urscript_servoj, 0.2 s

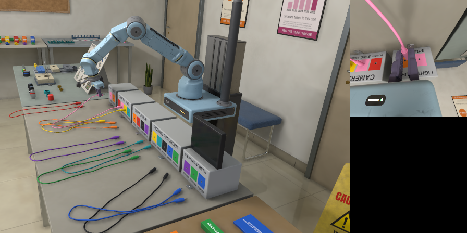R joints 5 52 -24 88 -4 67 125, 560 -197 80, -25 -2 -97, 9 -100 0, 11. Torso joints 558. Base. Camera 1022 1463 630, -48 -80 -37, -87 49 7
servoj([0.0861, 0.9156, -0.4126, 1.5308, -0.0686, 1.1641, 2.1807])
rq_move(215)
set_torso([0.558])
set_base([0.000, 0.000, 0.0000])

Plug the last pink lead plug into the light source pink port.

servoj([0.1318, 0.9149, -0.4309, 1.5697, -0.0300, 1.1325, 2.1910])
rq_move(255)
set_base([0.000, 0.000, 0.0001])
